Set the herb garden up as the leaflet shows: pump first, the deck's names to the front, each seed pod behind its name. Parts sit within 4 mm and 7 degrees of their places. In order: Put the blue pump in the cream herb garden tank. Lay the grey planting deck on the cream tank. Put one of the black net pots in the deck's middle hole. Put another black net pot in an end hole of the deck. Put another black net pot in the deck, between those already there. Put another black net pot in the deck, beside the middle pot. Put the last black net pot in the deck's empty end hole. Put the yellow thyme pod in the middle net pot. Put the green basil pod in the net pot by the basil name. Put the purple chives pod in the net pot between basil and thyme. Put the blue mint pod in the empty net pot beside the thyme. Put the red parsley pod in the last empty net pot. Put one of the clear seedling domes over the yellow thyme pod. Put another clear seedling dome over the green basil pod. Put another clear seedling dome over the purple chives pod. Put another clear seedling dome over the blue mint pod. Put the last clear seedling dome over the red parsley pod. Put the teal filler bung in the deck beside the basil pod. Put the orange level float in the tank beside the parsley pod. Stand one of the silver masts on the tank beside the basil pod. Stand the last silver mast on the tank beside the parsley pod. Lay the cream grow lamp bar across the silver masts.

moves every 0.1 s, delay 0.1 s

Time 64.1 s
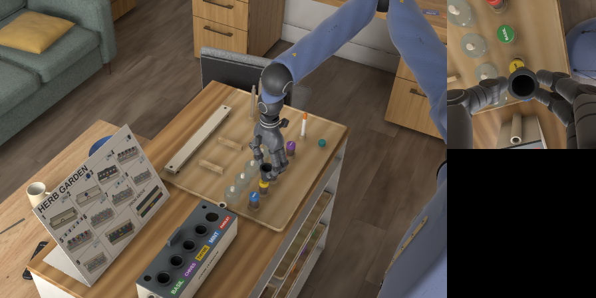C543 R534812565501600500563500423038t500470676i515530678m485531678e620686621

R461493462e455497480
R461493462e456497478
R461492463e458496476
R461492463500499501500e459498475
R460493462e458500473
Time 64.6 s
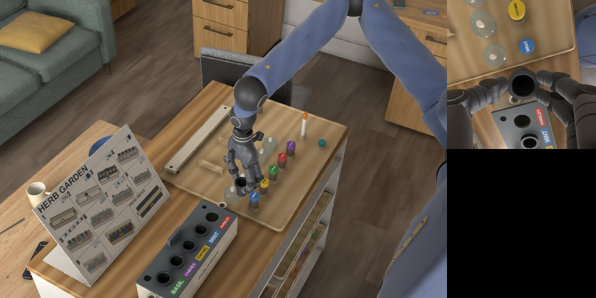C543 R513808545500600500564500423038t500470676i515530678m485531678e595683608

R462495463e460501472
R463497465e463503473
R467500468500499501500e467505475
R477503477e477507484
R487505486e486507491
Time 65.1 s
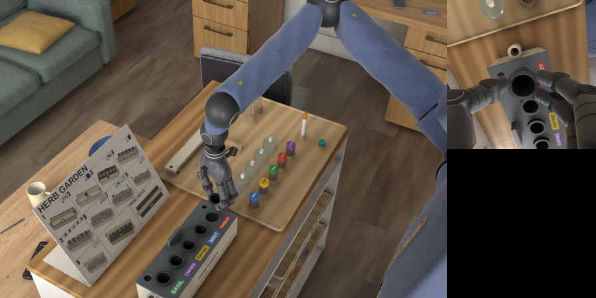C543 R494808527500600501565500424038t500470676i515530678m485531678e574682592

R496503495
hold
hold
R500499498
hold
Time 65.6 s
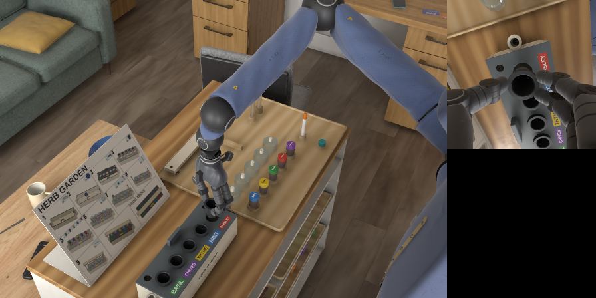C543 R492809525500600500565501424038t500470676i515530678m485531678e570683590

hold
R501505499
R501512499
R501520499
R500523499t500507498i500494499m500495499
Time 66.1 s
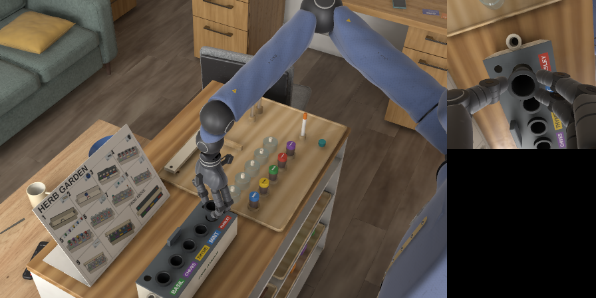C543 R492813525500600500565501424038t500470676i515530678m485531678e569685590

R501520499t500502500i500498500m500498500
R501512499500500500500t500499500i500501500m500501500
Rt500498500i500502500m500502500
R500500498t500497500i500503500m500503500
Rt500496500i500504500m500504500
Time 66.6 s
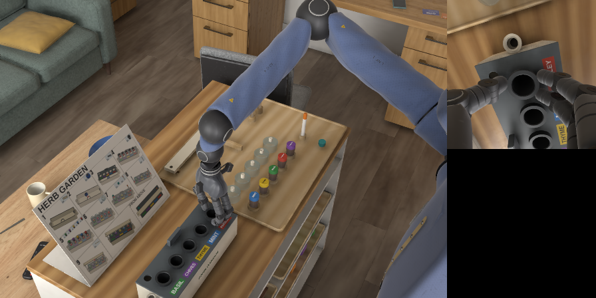C543 R492821525500600500565500424042t500468677i515532678m485533678e567691591

Rt500495500i500504500
hold
R501498499t500505500i500495500m500496500
R501493499t500506500m500495500
R502487501m500495500e505491501
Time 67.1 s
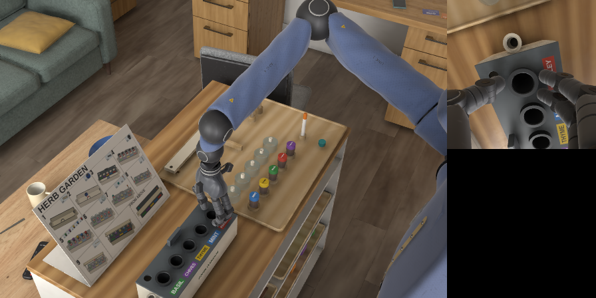C543 R492820525500600500565500424045t500466677i515533678m485534678e567691591

R510484509500501500500m500498500
R521485519500503500500m500498500
R530491528500505500500
R534499533500506500500
R536505535500507499500e537506530
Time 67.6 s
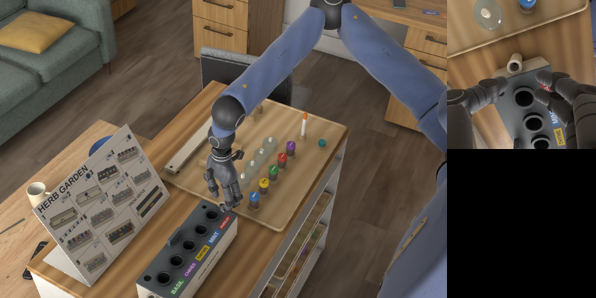C543 R501815535499600500561501421038t500469677i515530678m485530678e577687598

R536506534500507499500e538505528
R536506534500507499500e539504526
R536506535500508500500
R536507535500507500500
R536509534501507499500
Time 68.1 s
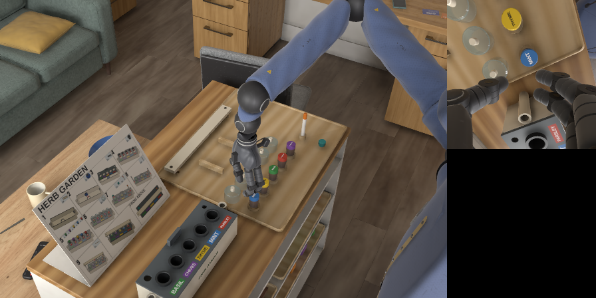C543 R518818553499600500551500414038t500469677i515530678m485530678e598689613

R533509531501506499500e537509519
R528509527500504499500e533508515
R520509519500502500500
R512508510
R505504503
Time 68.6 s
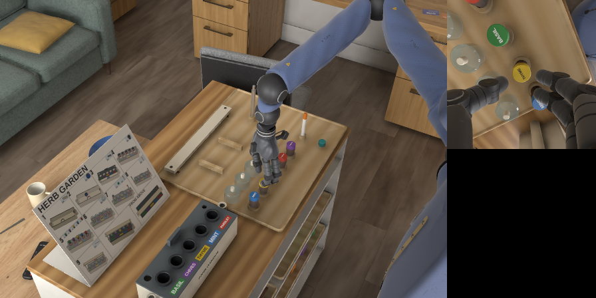C543 R534824569499600499543500410038t500469677i515530678m485530678e617694623

hold
hold
hold
R501505499
R502512499t500505500i500495500m500496500
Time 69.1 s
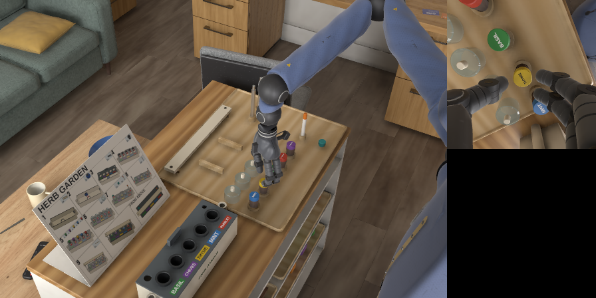C543 R535825570500600500543500410038t500469677i515530678m485530678e618695624

R501515499m500495500
R500512498t500506500i500494500m500495500
R500507498t500506500i500494500m500495500
Rt500506500i500494500m500495500
Rt500501500i500498500m500495500
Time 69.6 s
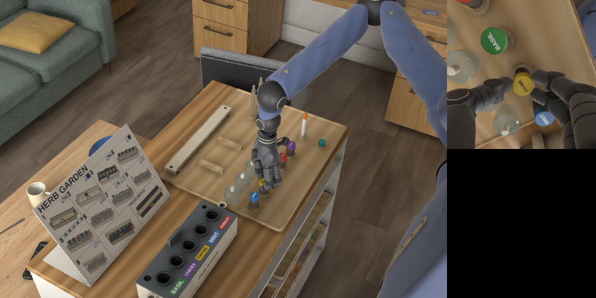C543 R535832570500600500543500410025t500476677i515523679m485524678e617699624

Rt500504498i500497498m500498499
R500497499t500508497i500494498m500496498
R500492499t500512495i500492497m500494497
R500483498e501490497
R498469495t500510497m500493498
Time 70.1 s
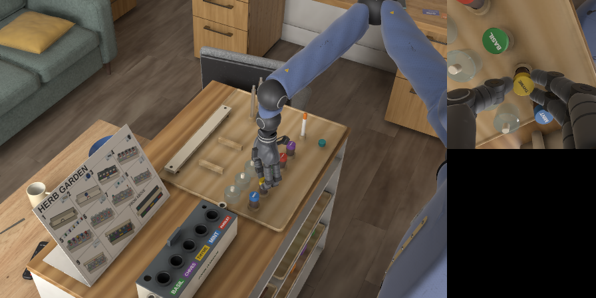C543 R535830570500600500543500410023t500477676i515522678m485523678e617699624

R494458490
R485456481
R477461471e476476483
R470472463
R466480458
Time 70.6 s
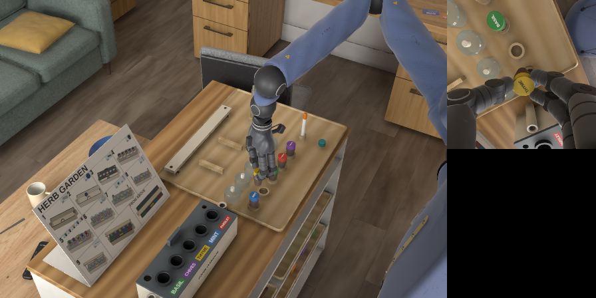C543 R528810561499600500543500410022t500478676i515522678m485523678e613687619

R465487456e455492475
R465490457
R465492456500500500500
R464492456e456498471
R464492456e458497469
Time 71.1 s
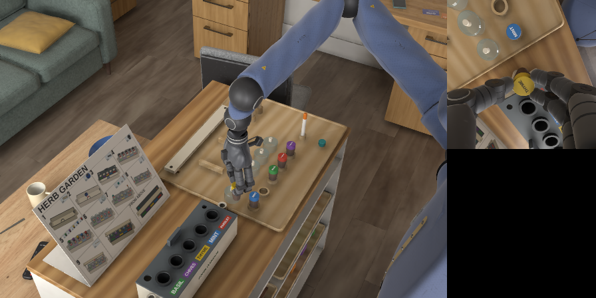C543 R511805540500600500543500410022t500478676i515522678m485523678e590682605

R465491455e461498468
R465492455e462500467
R465492457e463500465
R465493456
R465495456
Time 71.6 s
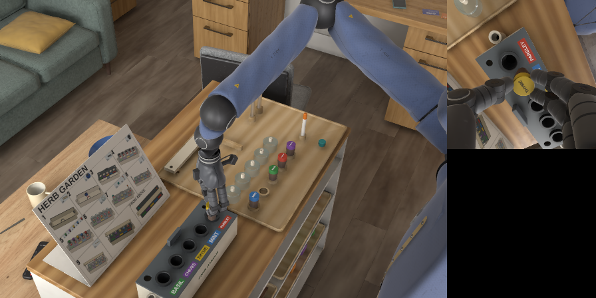C543 R492801517501600500543500410022t500478676i515522678m485523678e568679586

R467500458
R470505462e470508466
R480510475
R490511487
R498506496
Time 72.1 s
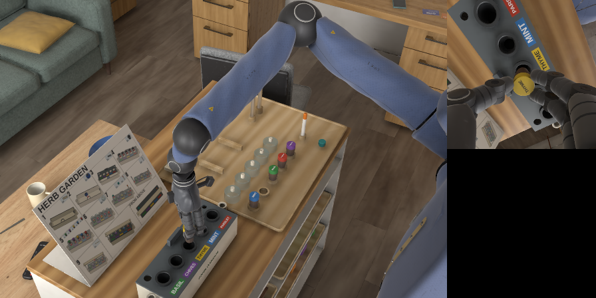C543 R476803497501600500543500410022t500478676i515522678m485523678e553682567

R500501499
hold
R501499498
hold
hold
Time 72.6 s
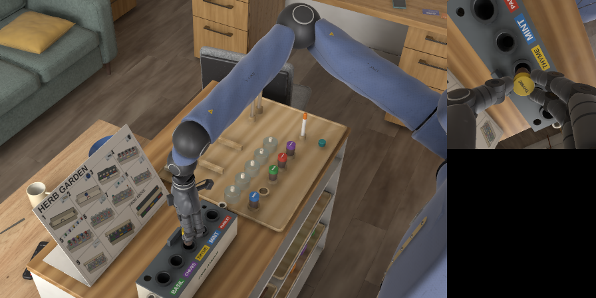C543 R476805496500600500543500410022t500478676i515522678m485523678e551683567

R501499499
hold
hold
hold
R501504499501503500500
R502510500501505500500
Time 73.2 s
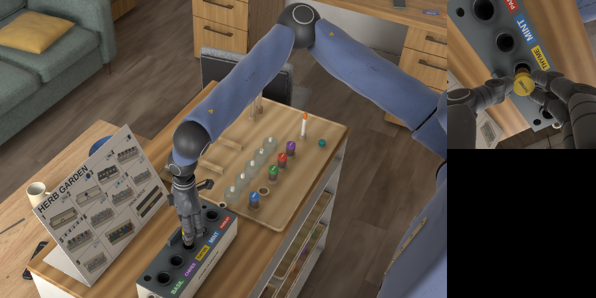C543 R476805496500600500543500410022t500478676i515522678m485523678e552683567

R501517499500504500500
R500521499
R500522499
R501521499t500507497i500494498m500494498
R501516499t500502499i500498499m500498499
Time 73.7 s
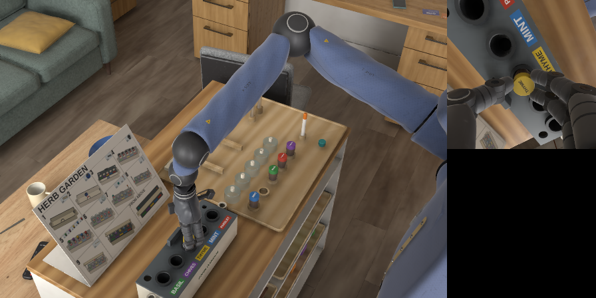C543 R476815497500600500539500408022t500478676i515522678m485523678e549690568

R501510498t500499500i500501500m500501500
R500504498t500498500i500502500m500502500
Rt500497500i500504500m500504500
Rt500497500i500505501m500505501
Rt500495500i500507501m500507501
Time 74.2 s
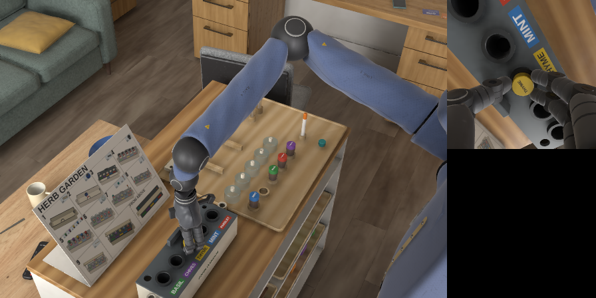C543 R476819497500600500539500408027t500474677i515523677m485524677e548694568

Ri500507501m500508501
Rt500498500i500507501m500508501
Ri500507501m500507501
R501498499t500499500i500503501m500500501
R501492499i500499500m500497500e501494498
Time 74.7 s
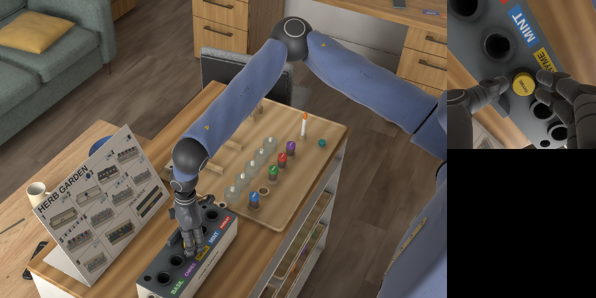C543 R476819497500600500539500408040t500470677i515531678m485533678e548694568

R501485500
R507480506
R514479516
R524485529
R531494537e529494534
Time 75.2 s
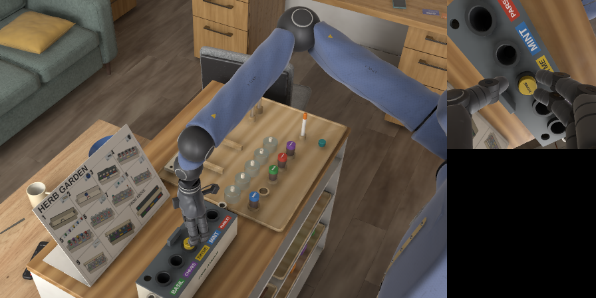C543 R480811502499600500539500408038t500469677i515530678m485530678e553688571

R534501541500499500500e532497536
R534503541e533501536
R534505541500499499500e534504536
R534505542e535503534
R534506542500499499500e537504533
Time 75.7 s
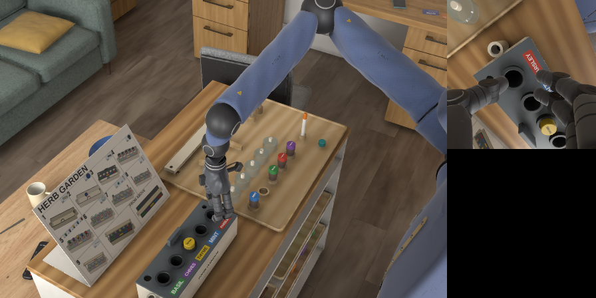C543 R497813525499600500540500408038t500469677i515530678m485530678e570686591

R534505541e538505532
R535505542e539505530
R534505542501499500500e541505529
R534506541e542506527
R534505541500499499500e543506525
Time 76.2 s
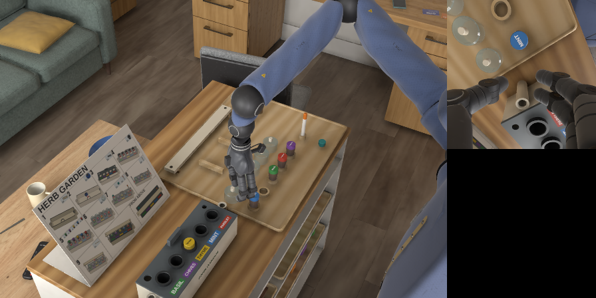C543 R513816546499600500541500409038t500469677i515530678m485530678e592688609

R534504541500499499500e544507524
R534505541e546508523
R534506541e546509521
R534506541e546510519
R532507539501499499500e542510516
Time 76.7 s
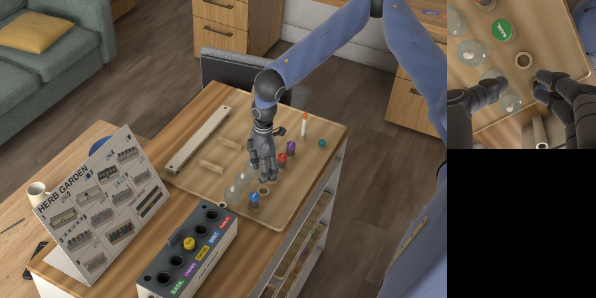C543 R533820571499600499542500409038t500469677i515530678m485530678e616691622

R529509535e539510514
R520509524e527510510
R512507514e515508506
R505504505e506505503
Re502502501
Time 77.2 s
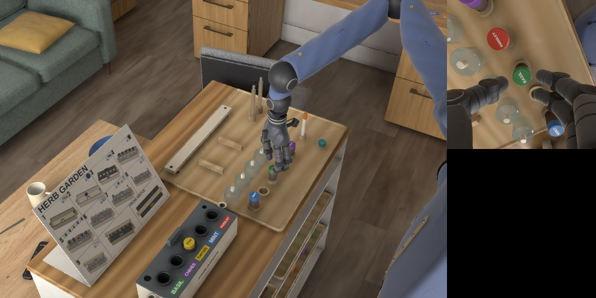C543 R543825585500600500543500410038t500469677i515530678m485530678e633695628

R500499498500500500500
hold
R501499499
R501505499
R500511499t500504500i500497500m500497500
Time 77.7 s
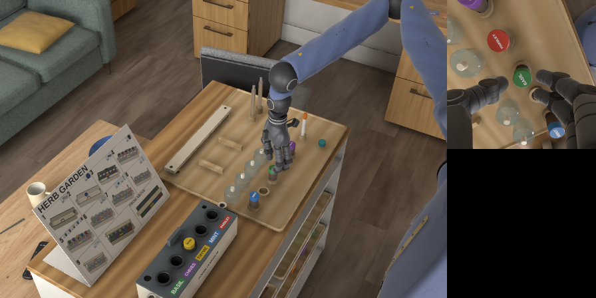C543 R544825586500600500543500410038t500469677i515530678m485530678e634696628

R500514499t500505500i500495500m500495500
R500512499t500505500i500495500m500495500
R501507498t500505500i500495500m500495500
Rt500505500i500495500m500495500
Rt500505500i500495500m500495500
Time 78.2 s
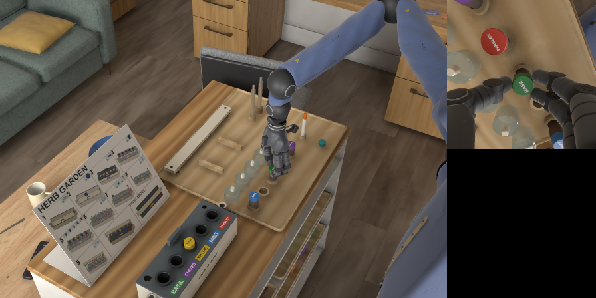C543 R544832586500600500543500410026t500475677i515524678m485524678e632700629

R500498499t500501500i500499500m500499500
Rt500505498i500497499m500497499
Rt500509497i500495498m500494498
Rt500511496i500493497m500492497
R499498499
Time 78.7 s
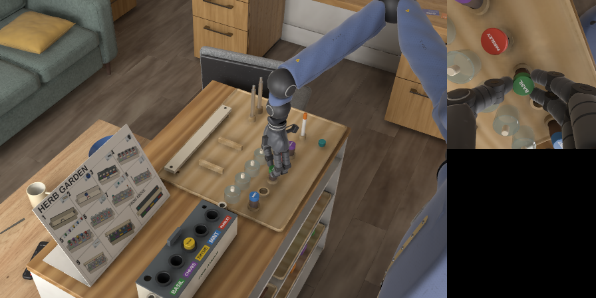C543 R544832586500600500543500410023t500477677i515522678m485523678e632700629

Rt500510496i500492497m500491497
Ri500492498
hold
hold
R501491498e502495499
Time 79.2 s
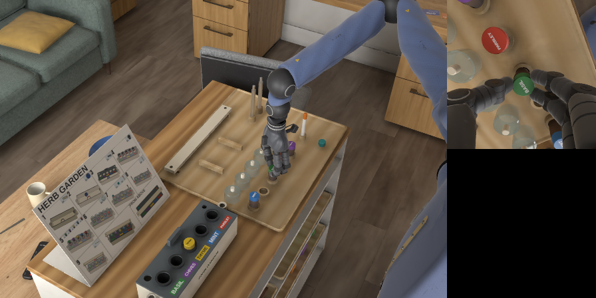C543 R544831586500600500543500410022t500478676i515522678m485523678e632700629

R500482498e503490498
R497467494e505484497
R493456489e500480494
R485455478e488476490
R477462468
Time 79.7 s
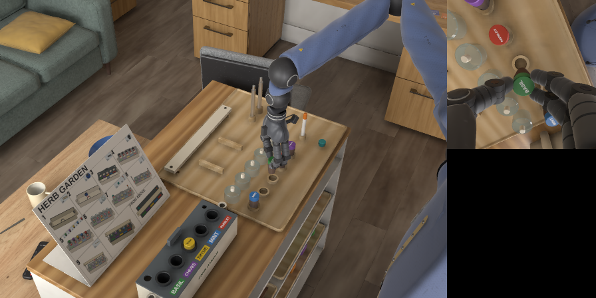C543 R542817583499600500543500410022t500478676i515522678m485523678e633692627

R471473460
R468482455e456488482
R467489453e453490480
R466491452e453493479
R466492453e454495478
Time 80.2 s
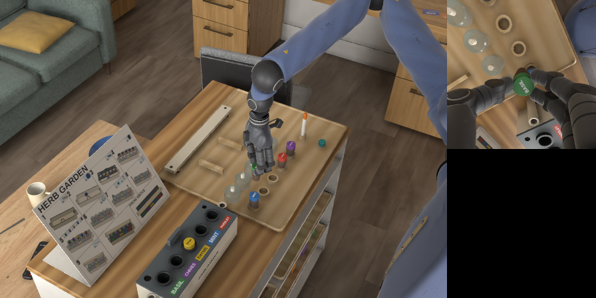C543 R526806561500600500543500410022t500478676i515522678m485523678e613683617

R466492453e455496476
R467493453e457497475
R467493453e457499473
R467492453e458499471
R466492452500500501500e459499469
